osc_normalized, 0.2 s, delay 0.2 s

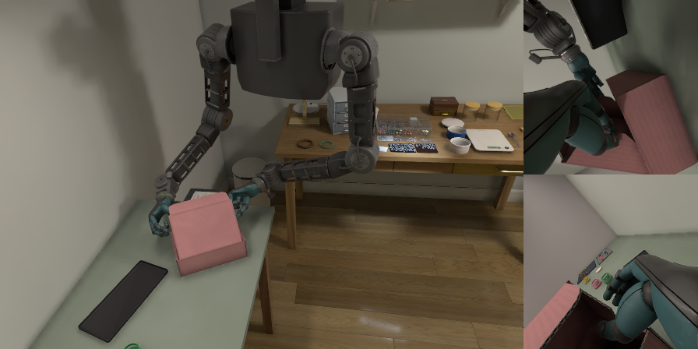R 462 -225 119, 30 93 -23, 95 -31 0, 30, tips 15 24 124, 24 69 125, 6 69 125, -10 40 66. L 310 -67 103, 92 32 -23, -32 95 1, 0, tips 14 -42 124, 16 -55 126, 6 -45 62, -10 -43 56. Base. Camera 1095 532 925, -71 -43 -55, -47 88 -7

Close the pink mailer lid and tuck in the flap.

[-0.096, -0.127, 0.014, -0.103, -0.080, 0.037, 0.38, 0.000, 0.000, 0.000, 0.000, 0.000, 0.000, 0.000, 0.000, 0.000, 0.000, 0.000, 0.000, 0.000, 0.000, 0.000, 0.000, 0.000, 0.000, 0.99, 0.000, 0.000, 0.000, 0.000, 0.000, 0.000, 0.000, 0.000, 0.000, 0.000, 0.000, 0.000, 0.000, 0.000, 0.000]
